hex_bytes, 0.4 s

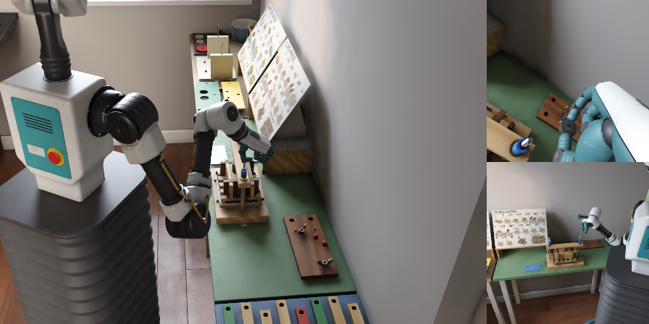R 68 940 1352, 0 100 8, 99 -1 16, 9, tips 18 30 106, 18 63 108, 6 45 63, -10 42 56, -22 41 51. Base. Camera 1195, 2 57 82, 100 -3 0

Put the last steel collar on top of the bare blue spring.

9577068608298075D7FFF800800800800800800800800800800800800800800800800800800
